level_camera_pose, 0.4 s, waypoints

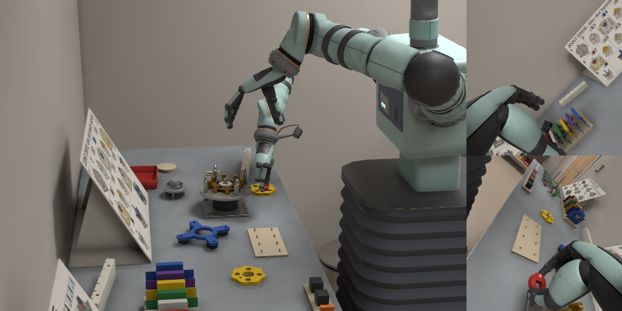R 85 770 1907, 0 100 0, -32 0 -95, 12, tips 13 22 104, 13 57 105, 6 37 57. L 44 455 1465, 0 100 0, 99 0 11, 81, tips 13 10 103, 18 -89 104, 3 -90 105. Base. Camera 859, 0 34 94, 100 0 0
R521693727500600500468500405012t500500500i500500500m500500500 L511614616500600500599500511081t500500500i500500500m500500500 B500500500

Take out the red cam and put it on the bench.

R524708726500600500468500405000t500503499i501496499
